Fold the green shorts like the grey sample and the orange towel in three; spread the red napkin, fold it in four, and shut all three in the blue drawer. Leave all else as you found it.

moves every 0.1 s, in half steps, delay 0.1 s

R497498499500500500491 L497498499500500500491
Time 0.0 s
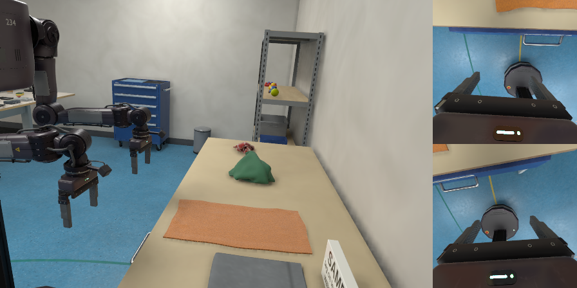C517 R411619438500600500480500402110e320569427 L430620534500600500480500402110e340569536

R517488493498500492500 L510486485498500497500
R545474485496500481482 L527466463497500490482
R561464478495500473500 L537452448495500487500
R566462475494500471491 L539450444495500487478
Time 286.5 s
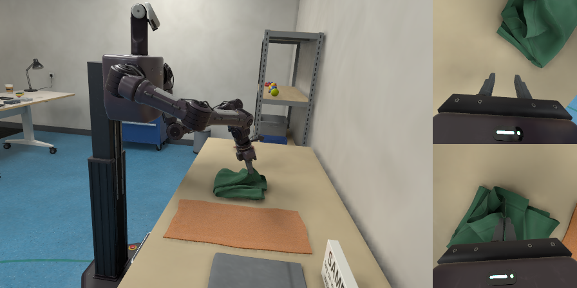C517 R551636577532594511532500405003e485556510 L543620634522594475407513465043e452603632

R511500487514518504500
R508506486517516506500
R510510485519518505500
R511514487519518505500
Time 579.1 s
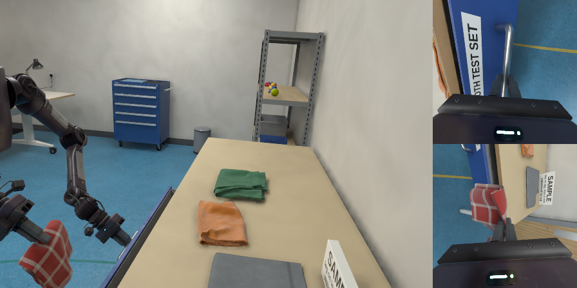C517 R402621407577564500563423490005e286595355 L430682490578561489439579508014e350600560

L439500510
L437500511
L434500511
L434500511
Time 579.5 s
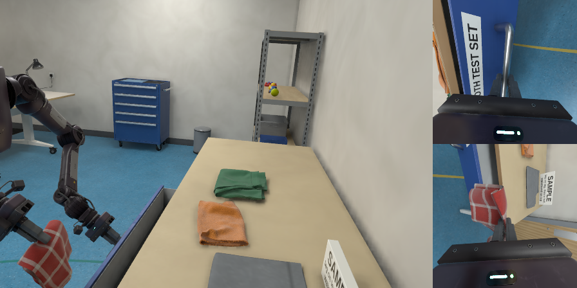C517 R402621407577563500563423490005e286595355 L420682492578561489439579508014e346599562

L435500512
L435500512
L437500511
L438500513504502502500
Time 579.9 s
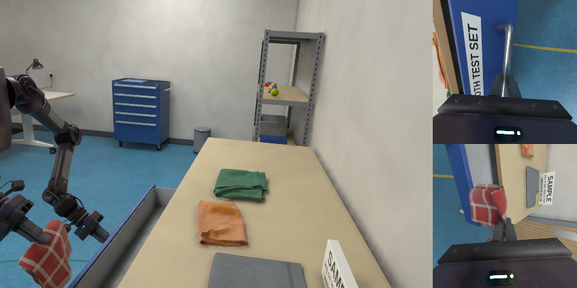C517 R402621407577563500563423490005e286595355 L409682493578561489439579508014e342599565

L441500514
L443500513
L447500513
L450500513
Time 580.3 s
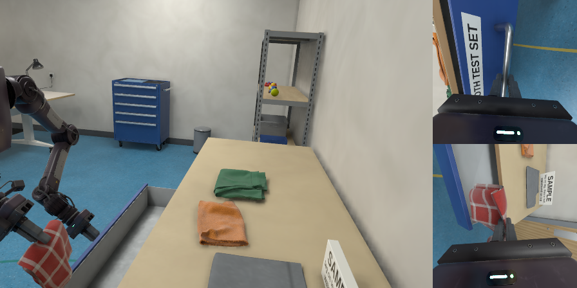C517 R402621407577563500563423490005e286595356 L400682494578561489439579509014e338599566

L452500512
L456500512
L460500512
L463500512
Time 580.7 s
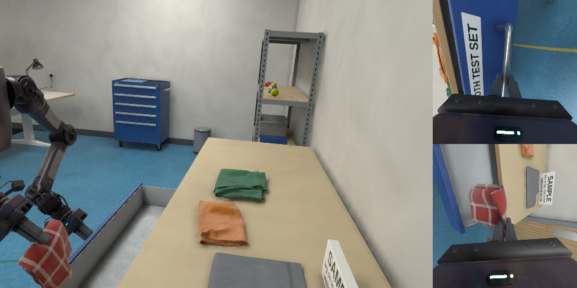C517 R402621407577563500563423490005e286595356 L393682495578561489439579509014e335599567

L467500510
hold
hold
hold
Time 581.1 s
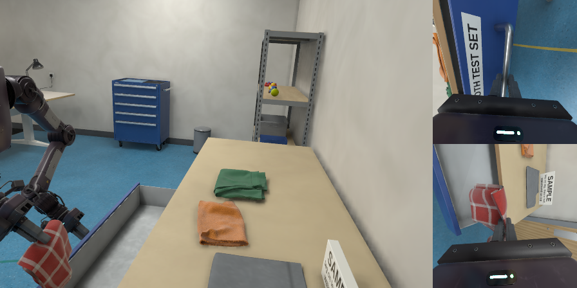C517 R402621407577563500563423490005e286595356 L390682496578561489439579509014e334599567

L484500509
L480500509
L476500510
L471500510
L469500511
L471500510
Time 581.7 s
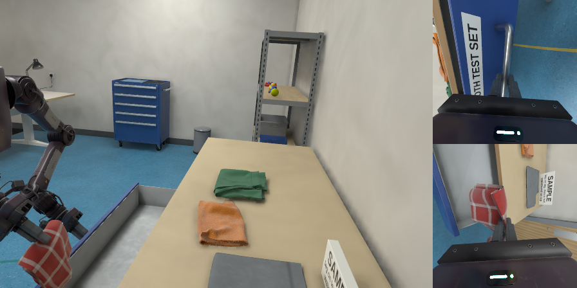C517 R402621407577563500563423490005e286595356 L389682496578561489439579509014e333599567

L472500512
L472498512503500501500
L472498512
L474498511
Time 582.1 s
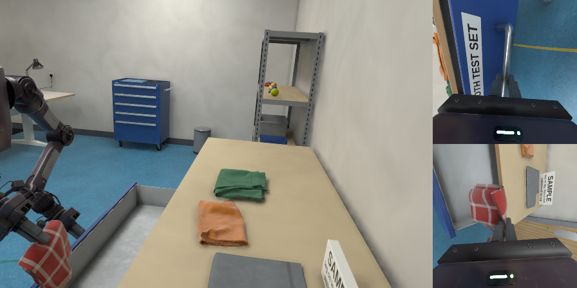C517 R402621407577563500563423490005e286595356 L386682496578561488439579509014e332599567

L474498511502500499500
L474498511
L472498512
L472498512
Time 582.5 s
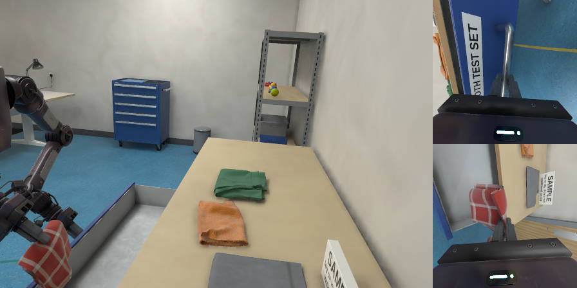C517 R402621407577563500563423490005e286595356 L384682497579561488440580508014e331599567

L472498512
L472498512
L472498512
L474498511
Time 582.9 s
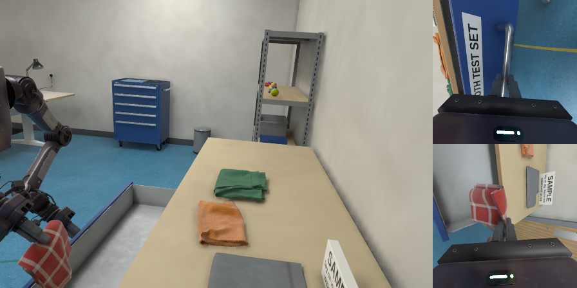C517 R402621407577563500563423490005e286595356 L381682497579561488440580508014e330599567

L474498511
L472498512
L472498512
L472498512
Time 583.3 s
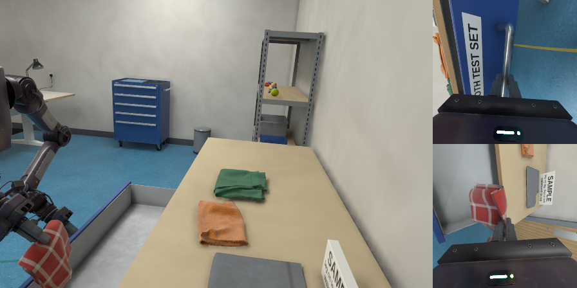C517 R402621407577563500563423490005e286595356 L379682497579561488440580508014e329599567

L472498512
L472498512
L474498511
L474498511
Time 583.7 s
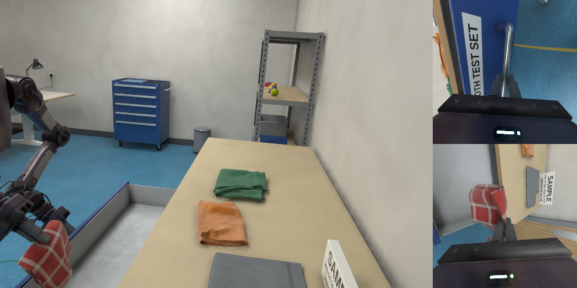C517 R402621407577563500563423490005e286595356 L376682498579561488440580508014e328599567

L472498512
L472498512
L472498512
L472498512
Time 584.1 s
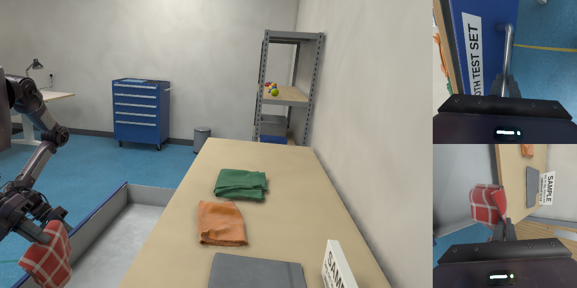C517 R402621407577563500563423490005e286595356 L374682498579560488440580508014e327600567

L472498512
L472498512
L472498512
L472498512
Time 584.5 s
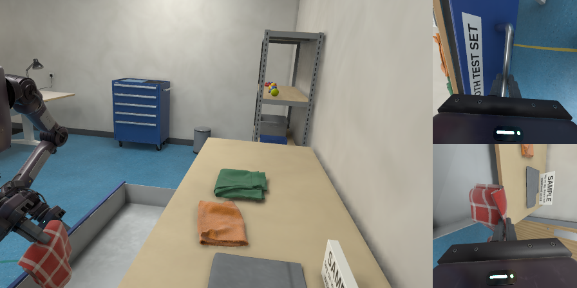C517 R402621407577563500563423490005e286595356 L371682498579560488440580508014e325600567

L472498512
L472498512
L472498512
L472498512
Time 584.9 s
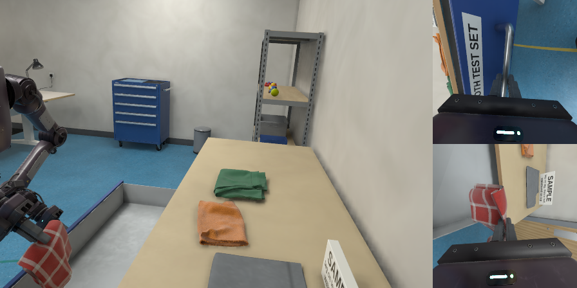C517 R402621407577563500563423490005e286595356 L369682499579560488440580508014e324600567

L472498512
L472498512
L472498512
L472498512
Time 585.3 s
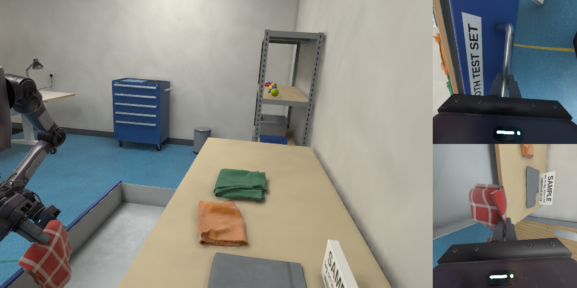C517 R402621407577563500563423490005e286595356 L366682499579560488440580508014e323600567

L472498512
L472498512
L472498512
L472498512
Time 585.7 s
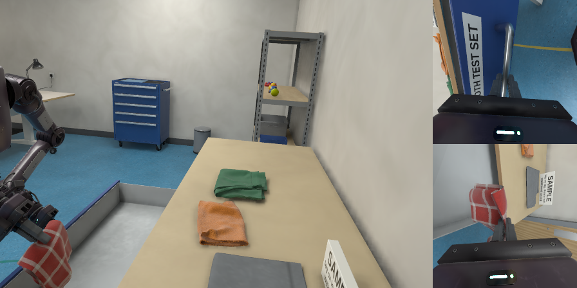C517 R402621407577563500563423490005e286595356 L364682499579560488440580508014e322600567

L472498512
L472498512
L472498512
L472498512
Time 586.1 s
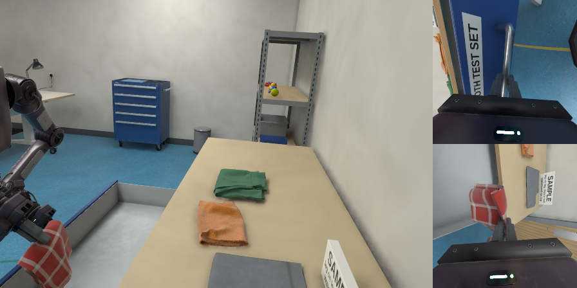C517 R402621407577563500563423490005e286595356 L361682500579560488440580508014e321600567

L472498512
L472498512
L470498513
L470498513501498502500
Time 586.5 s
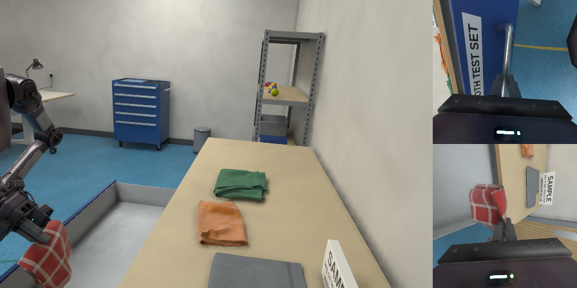C517 R402621407577563500563423490005e286595356 L359682500579560488440580508014e320600567

L472498512
L472498512
L472498512503496501500
L472498512
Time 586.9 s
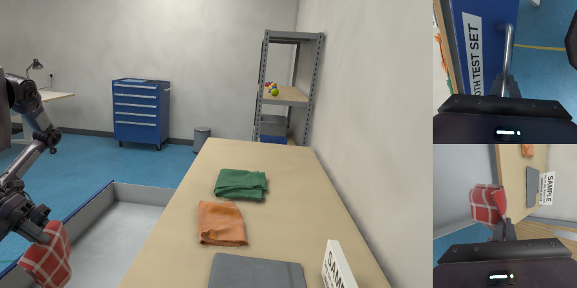C517 R402621407577563500563423490005e286595356 L356682500579560488440580508014e318600567

L474498511
L472498512
L471498510
L471496510
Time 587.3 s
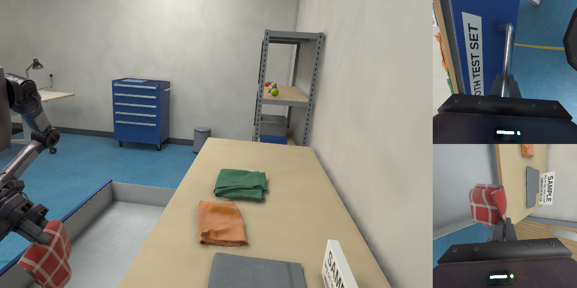C517 R402621407577563500563423490005e286595356 L354682501579560489441580508014e317600566

L473496509
L473496509500500500500
L471496510
L471496510
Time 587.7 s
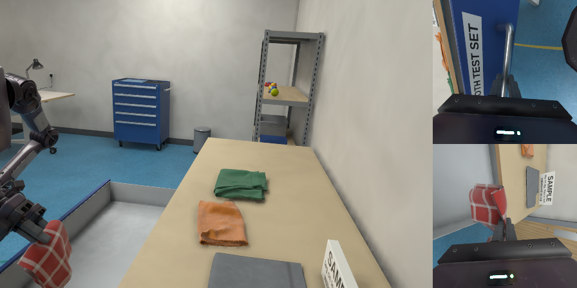C517 R402621407577563500563423490005e286595356 L352682501580560489441580508014e316600566

L471496510501498502500
L473496509
L473496509
L473496509
